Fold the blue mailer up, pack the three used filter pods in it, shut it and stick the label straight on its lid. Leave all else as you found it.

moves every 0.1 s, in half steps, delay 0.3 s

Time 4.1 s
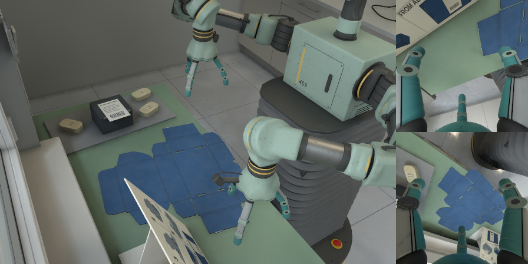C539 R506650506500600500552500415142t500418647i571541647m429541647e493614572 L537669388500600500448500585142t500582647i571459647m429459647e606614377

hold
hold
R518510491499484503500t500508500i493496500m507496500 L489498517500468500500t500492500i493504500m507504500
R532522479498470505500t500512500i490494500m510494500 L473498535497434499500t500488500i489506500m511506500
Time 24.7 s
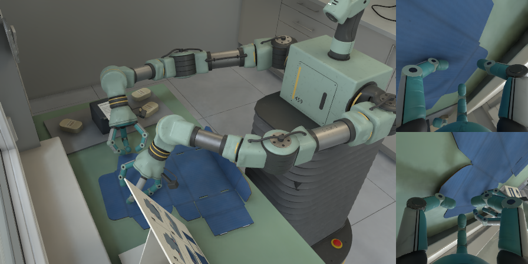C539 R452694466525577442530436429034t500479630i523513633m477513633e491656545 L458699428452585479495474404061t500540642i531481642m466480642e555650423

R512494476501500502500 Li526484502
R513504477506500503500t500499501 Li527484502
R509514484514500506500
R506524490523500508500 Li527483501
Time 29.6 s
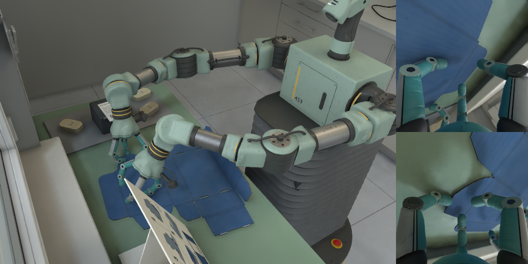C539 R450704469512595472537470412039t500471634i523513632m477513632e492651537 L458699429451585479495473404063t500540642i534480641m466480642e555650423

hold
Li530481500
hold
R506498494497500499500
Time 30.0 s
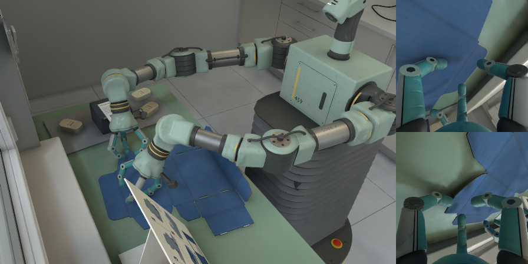C539 R450701469518589458534454418037t500473633i523513632m477513632e491653542 L458699428451585479495473404063t500540642i534480641m466480642e555650423

R507490492488500495500
R507480492477500492500
R509474486473498487500t500503500
R509470484471498488500
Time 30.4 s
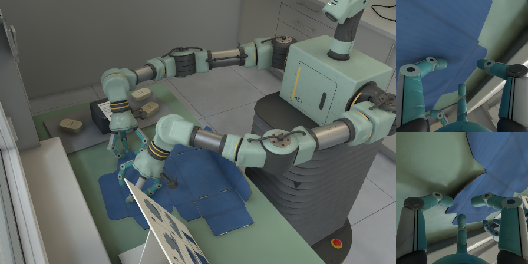C539 R450700469518589457534453418037t500474632i523513632m477513632e491653542 L458699428451585479495473404063t500540642i534480641m466480642e555650423

R512470480474498489500t500502500
R513472477477500492500
R514476475483500493500
R516478474488500495500
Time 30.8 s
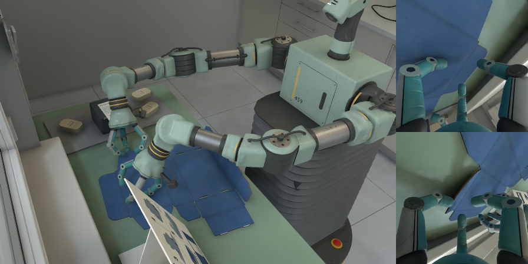C539 R450697468522582447531443424037t500474632i523513632m477513632e491655544 L458699428451585479495473404063t500540642i534480641m466480642e555650423

R515482472t500500501
R515486472 Li530482500
R515492472500500500500t500500501
R512502476506500503500t500500501
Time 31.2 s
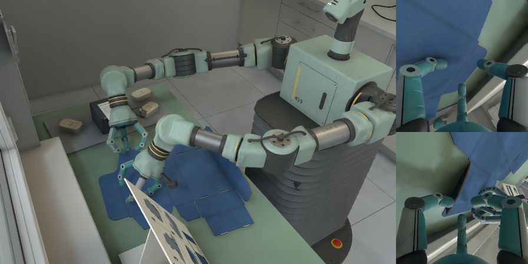C539 R451694465525576440529435430036t500475632i523513632m477513632e491656545 L458699428451585479495473404063t500540642i534480641m466480642e555650423

R510514481514500506500t500499500
R508524489521500509500
R504532498529500512500
R499536507533500514500
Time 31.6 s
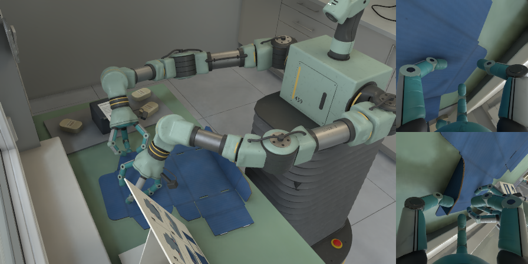C539 R453692461525575439529434430037t500474633i523513632m477513632e491656543 L458699428451585479495473404063t500540642i534480641m466480642e555650423

R497538511537500514500
R498538513538500516500
R498532513535500515500 Li529482500
R498524510530500514500
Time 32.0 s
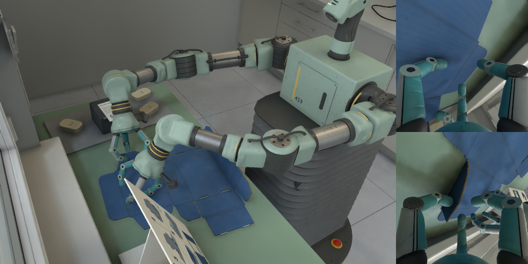C539 R454697460521584450532446423037t500473633i523513632m477513632e491654539 L458699428451585479495473404063t500540642i534480641m466480642e555650423

R499514507521500509500
hold
hold
Li529483501
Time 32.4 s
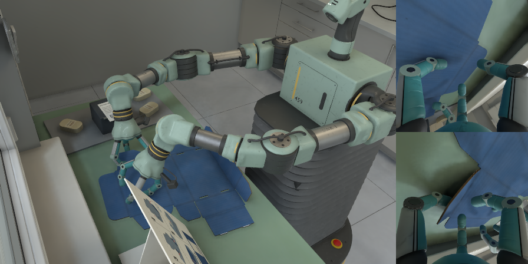C539 R453702462515592465536462415037t500473633i523513632m477513632e492651534 L458699428451585479495473404063t500540642i534480641m466480642e555650423

hold
R503498501
L505520502
L505508502
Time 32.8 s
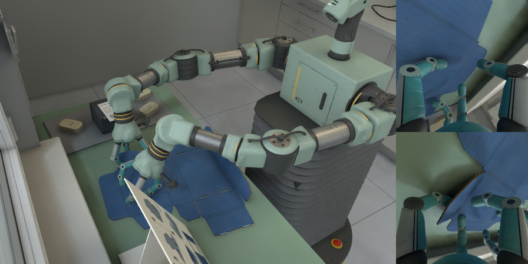C539 R452704463512595471537469412037t500473633i523513632m477513632e492651533 L458699428451585479495473404063t500540642i534480641m466480642e555650423

L505492502
L506476503
L508462503
L507450501i519488499
L514444504502498499500i510494499
L546452519511490492500i491506500
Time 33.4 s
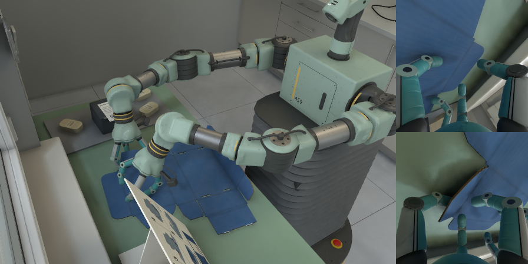C539 R452704463512595471537469412037t500473633i523513632m477513632e492651533 L458697429452585479495473404069t500540642i542476643m466480642e555649423

L585466537520480483500i479513500
L617484551527470474500i478513499
L632492557529466469500i485509499
L638498560530462466500
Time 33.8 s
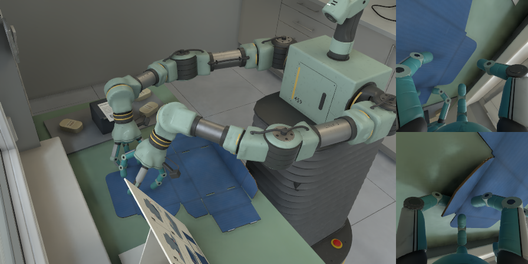C539 R452704463512595471537469412037t500473633i523513632m477513632e492651533 L461689430454587480497476403079t500540642i554469643m466480642e556644422

L641500561529462464500i497502499
L642500563528460463500
L641500561525460462500
L635510558522462461500
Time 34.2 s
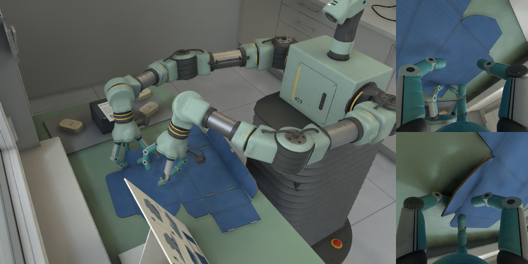C539 R452704463512595471537469412037t500473633i523513632m477513632e492651533 L481689439470595487512490401065t500540642i536479642m466480642e560640414

L620522552518466466500
L593546539514476475500
L564562527508486485500
L538568516
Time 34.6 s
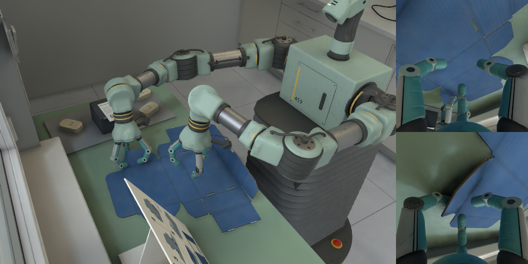C539 R452704463512595471537469412037t500473633i523513632m477513632e492651533 L502690448491599496531499405064t500540642i535480642m466480642e563639409

L520562508
L511554503
L505546502
L503530501
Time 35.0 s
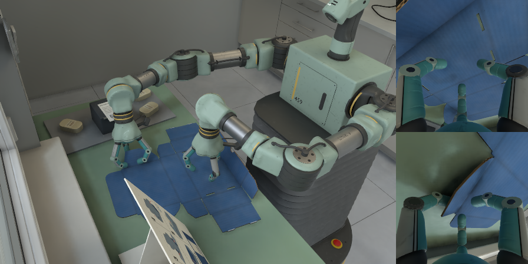C539 R452704463512595471537469412037t500473633i523513632m477513632e492651533 L512699453500600500539500408064t500540642i535480642m466480642e565646407

hold
hold
Li499500502
Lm499499501
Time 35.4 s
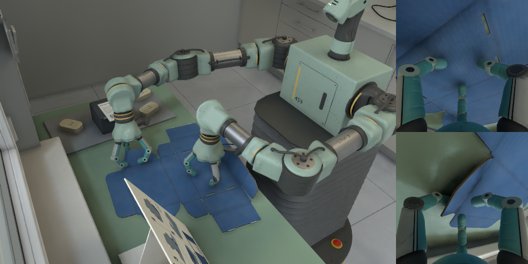C539 R453704463512595471537469412037t500473633i523513632m477513632e492651533 L513704453499600500539500408064t500540641i535480641m466480641e565650406

hold
R504500500503500501500 Lt500499501
R524504499509500504500e499508498 Li499499502
R545510495517498507500e502512499 L504522500
R548510488517498507500e503510492
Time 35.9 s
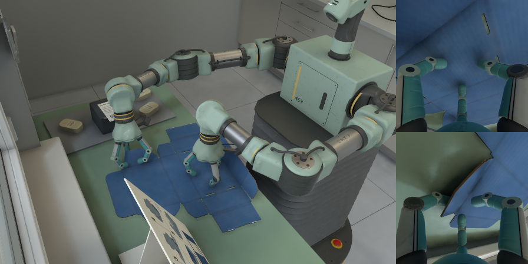C539 R453704463512595471537469412037t500473633i523513632m477513632e492651533 L513704453500600500539500408064t500540641i535480641m466481641e565650407

R535508481514500506500e507504478 Lt500499502m499499502
R523504479e508496476
R515500481503500501500e506500477 Li499499503m498499502
R511490487492498497500
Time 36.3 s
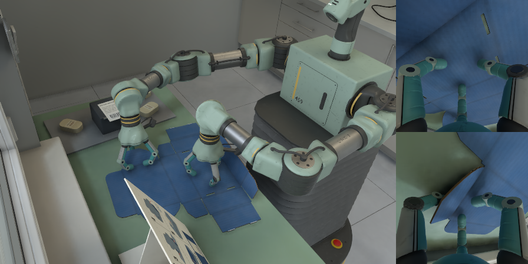C539 R458705463509597478538476411037t500473633i523513632m477513632e492652533 L513704453500600500539500408064t500540641i535480641m466480641e565650407

R511480492480494492500
R512470498465486489500 Lm498498501
R514460506450476486500 Lt500499500
R520452512436466486500
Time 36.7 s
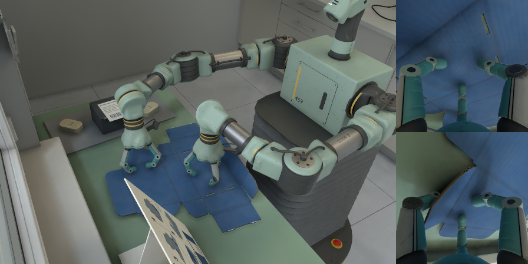C539 R460705460509597479538477410038t500471633i523513632m477513632e493652531 L513703453500600500539500408063t500540642i535480642m466481642e565650407

R525446521425456487500t500504498
R532442526428450493500 Lt500498500i499499502
R539442531436446498500t500504498
R549444533447446507500 Lt500498500m498497501
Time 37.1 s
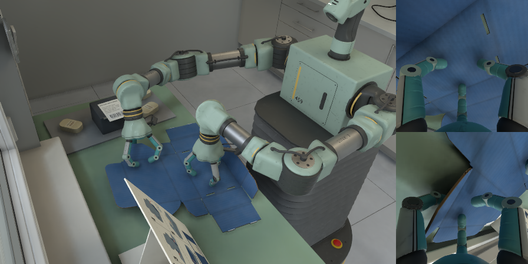C539 R462699460520588457547453425039t500471634i523513632m477513632e491656541 L513703453500600500539500408063t500540642i535480642m466481642e565650407

R560446536458446515500t500504498
R567450537467450527500 Li499499501
R572456539472454537500t500504499 Lm497497501
R574464538474458550500 Lt500497499
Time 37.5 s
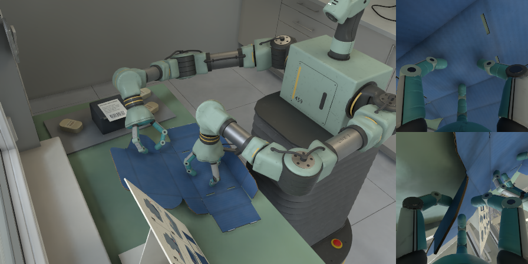C539 R468690465535570438563433461038t500472633i523513632m477513632e491662554 L513703453500600500539500408063t500540642i535480642m466481642e565650406

R577474539473460560500
R578484540471460570500 Lt500497500
R576494541470458577500 Li500498502
R572500539472458576500t500502500
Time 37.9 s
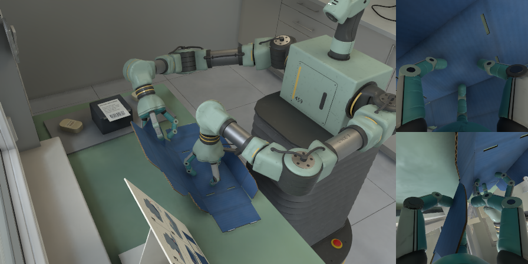C539 R479684471536567436583445489037t500474632i523513632m477513632e492664564 L513704453500600500539500408063t500539641i535480641m466480641e565650406

R566506535476460569500 Lm498497502
R556510529481464558500 L502522499
R543510521487474539500 Lm496497502
R511504508500494504500t500507497 Lm495497502
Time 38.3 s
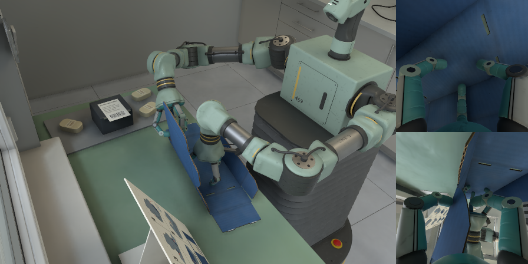C539 R489682477523569432597482514038t500473633i523513632m477513632e495665578 L513704453499600500539500408061t500538641i534480641m467480641e566651406

R478498493512516467500t500512495 Li502498503
R446496483524534433500t500514494
R420496481532546415500t500513493 Li503498503m494497501
R405500487536550409500t500509495 Lt500499500
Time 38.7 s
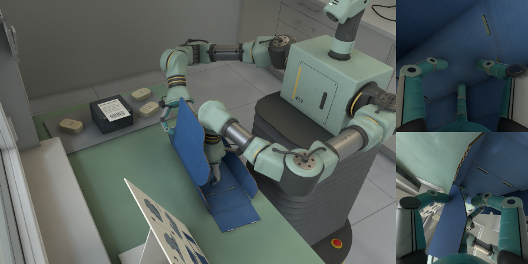C539 R494683480517568429596503526043t500465636i523513632m477513632e498666586 L513704453498600500538501407061t500538641i533480641m467480642e566651406

R402506498535548416500 Lm493498501
R407510517533542438500t500501499 Li503497503
R418508537530536464500t500499501 Lt500499500m492498502
R435498552536536488500t500497502 Li504497503
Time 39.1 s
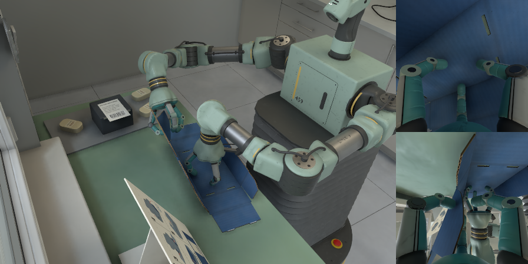C539 R484683478530569434593465505034t500478630i523513632m477513632e495664577 L513704453499600500539501408061t500538641i534481641m467480642e566651406

R451488557542534503500t500495503 Lm492498502
R471486544534526509500t500495502 Lm491498502
R486490525522516507500
Rt500498501
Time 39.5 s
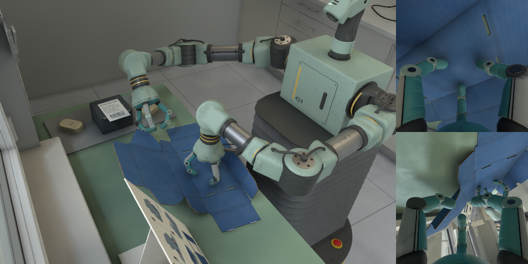C539 R470684484534573440578443475034t500478630i523513632m477513632e493660571 L513704453500600501539501408061t500538641i534481641m467480641e565651406

Lt500499500i505496503
hold
Lm492499503
hold
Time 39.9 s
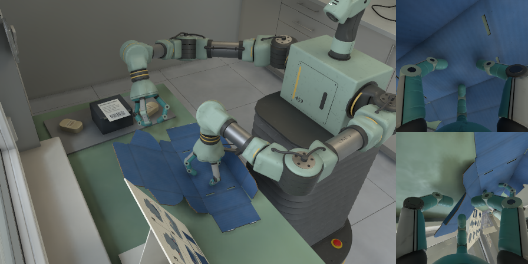C539 R467683488526580447577449461037t500474632i523513632m477513632e492654573 L513704453500600501539501408062t500538641i534481641m466480641e566651406

Lm491499503
L501510497t500507505i514491507m483494507
L501490497t500517506i524485506m473488506
L513478477t500529506i535478503m462482502
L534476444496500497500t500523502i535478498m465482497
L553474404494500497500t500511500i521488496m475487494
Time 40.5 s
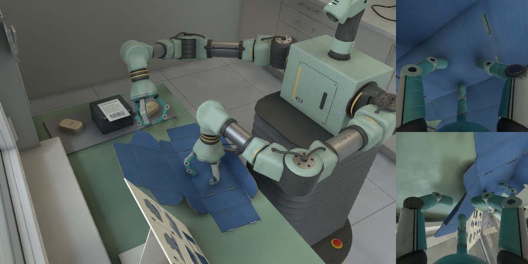C539 R467683488526581447577450461037t500473633i523513632m477513632e492654574 L513703453499600501539501408066t500541643i535481644m463479644e566651406

L569472378494500497500i501501499m498498499
L577478364494500497500i491507501m511504502
L579482359494500497500i488508501m516507503
L578484357494500497500m512505502e603488421
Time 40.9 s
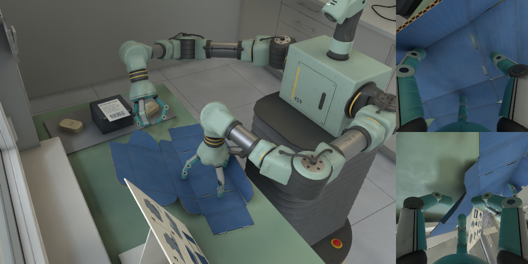C539 R466683488526581447577449461037t500473633i523513632m477513632e492654574 L517700444501600499539499408138t500566647i569458645m426460644e569648401

Re498502492 L578486357492500497500i496503500e605486429
L565488380m503501500
L547492421
hold
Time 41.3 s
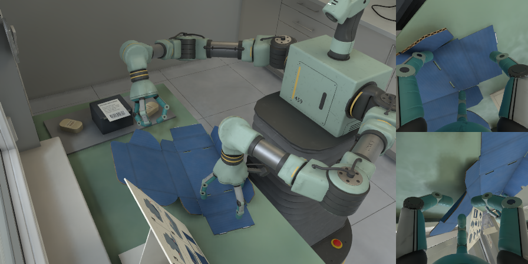C539 R467683488526581447577449461037t500473633i523513632m477513632e492654574 L529697422502600496539495408117t500565647i558466646m442467647e585644387

hold
hold
hold
hold
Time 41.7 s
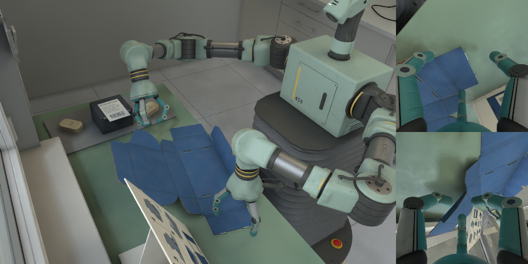C539 R467683488526581447577450461037t500473633i523513632m477513632e492654574 L536696410502600494539493408115t500565647i557467646m444468647e596642380

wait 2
Rt500509504i498499505m504498503
Rt500527508i495499515m504497515
Rt500544505i495501521m502498521
Rt500549494i490499516m506496517
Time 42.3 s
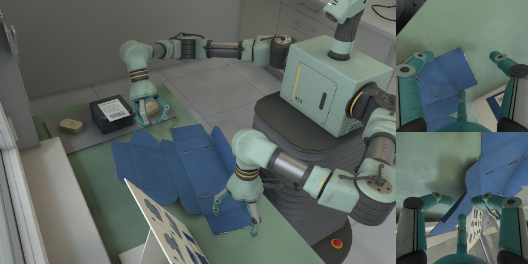C539 R467683488526581447577450461037t500474633i523513632m477513633e492654574 L536696409503600493539493408115t500565647i557467646m444468647e597642380

Rt500534490i491498508m507496508
Rt500520488m507496502
Rt500506496
Rt500503498
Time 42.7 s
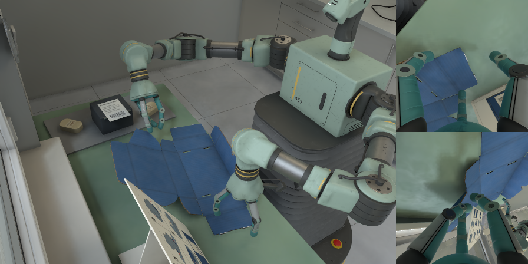C539 R467683488526581447577450461030t500521638i519515655m479511654e492654574 L536696409503600493539493408115t500565647i557467646m444468647e597642380

R501502502503504501500 L500500500
R496520502510528497500 L492506497500504500500
R490542503514556493500 L483512493500508500500
R484562504510580485500 L477518492500510500500
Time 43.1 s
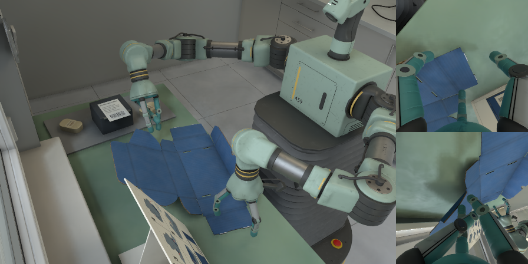C539 R467683488526581447577450461030t500533631i513512655m484508655e492654574 L536696409503600493539493408115t500565647i557467646m444468647e597642380

R482570505500588479500 L477520492500510500500
R484572499487582475500 L483520493500508500500
R491570491477568474500 L487520498500506500500
R500558475472546476500 L493522499
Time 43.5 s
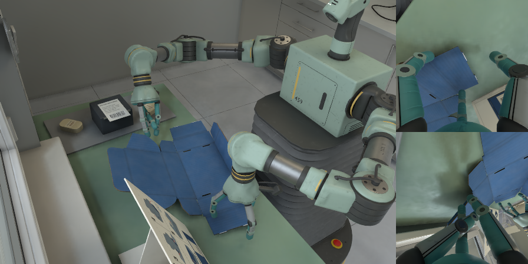C539 R464690488515583446560449438030t500533630i513512655m484508655e493657576 L533698409503600493535493407115t500565647i557467646m444468647e595643381

R510544463473524483500 L497522499500504500500
R517526450474508489500 L499522498
R520512449478498493500 L504526498500502500500
R525498457487484500500 L504526498i499500501
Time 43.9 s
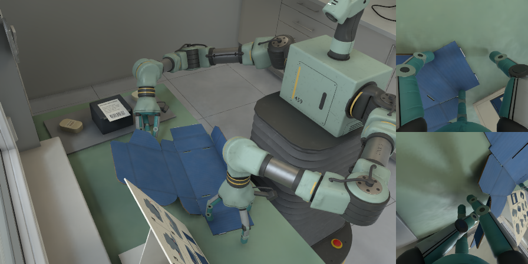C539 R462701486504575434529436429030t500533630i513512655m484508655e498669582 L531702408503600493532493406114t500565647i557467646m444468646e593645382

R531486468493468508500 L504526498
R535478477492452511500 Li498501502
R541478479488438511500 Lm498498501
R542482478477430512500 Li497501502
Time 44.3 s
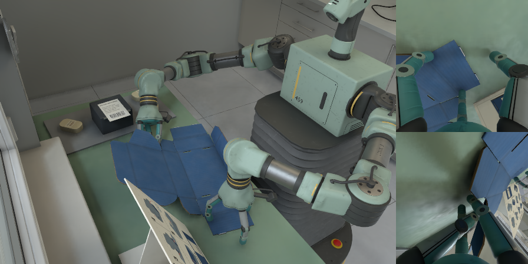C539 R466703479508568427529428437030t500533630i513512655m484508655e499676580 L530702408501600495531495405114t500565647i558467645m445469646e594646382

R544486472470426516500t500499500 Li496500502
R546488462466428525500 Lm497498501
R545486452465432532500t500501499i503501501 Lm497499501
R547486439466436538500t500501499 Li495500502
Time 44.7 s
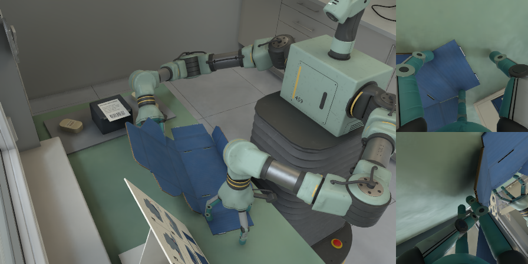C539 R472700476527563428551427455028t500533631i511512655m484508655e497675575 L530702408501600496531496405114t500565647i558468646m445468646e594646381

R550486428471440543500i503502501 Lm497500501
R556484418477452537500t500501499 Lm496500501
R562480413485462531500 Li495499502
R570472413492472523500i499500500
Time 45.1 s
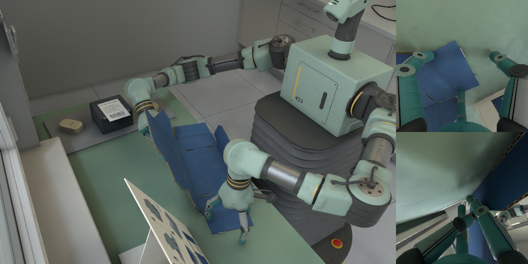C539 R479698469544556430573432491029t500533630i513512656m484508655e496675566 L530702408501600496531496405115t500565647i558468646m445466646e594646381

R573464421496478518500 Li494499502m496501500
R575458436500484513500t500502499
R574458452504490512500
R570468465506492511500 Lm496505501
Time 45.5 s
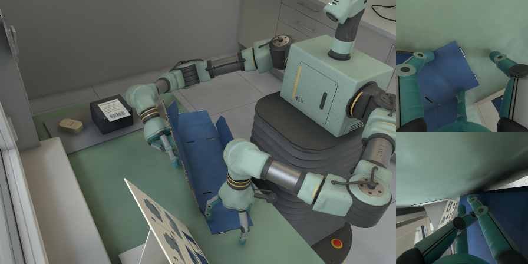C539 R488695456549558435582445513030t500533631i514513656m484508655e494674555 L530702408501600496530496405115t500565647i557468646m445466647e594646381

R567482473507496512500t500501499e500498479 Li494498502m497506501
R563498482508496511500t500502498i498500499 Lm499507501
R559508487508498511500 Li493497502m501509501
R550512492507500510500 Li492496502m503510502
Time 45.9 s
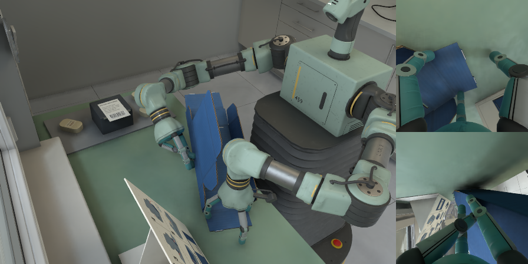C539 R497689450549561438585450517029t500533631i512511656m484508655e494671549 L530702409501600497530496405118t500565647i558469646m441462646e594646382

R538512498505500509500i503504501 Lm504511502
R523510501i505506502 Li492497502m505511502
Rt500499501 Li491497502m506511502
Ri506507502 Lm507512502
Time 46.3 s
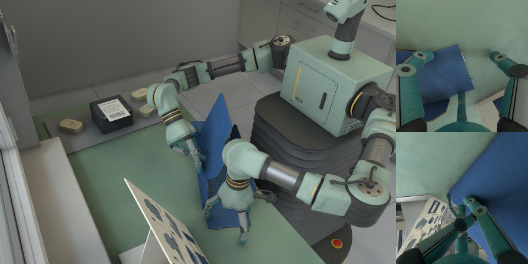C539 R505690448546566441587454517026t500535629i508507653m484508655e494671547 L530702408502600497530497405119t500565647i558468647m439464646e594646382

Ri507507502 Lm508512502
Ri508508502 Lm509512502
Ri509508503 Lm510512502
Li490497502m511512502
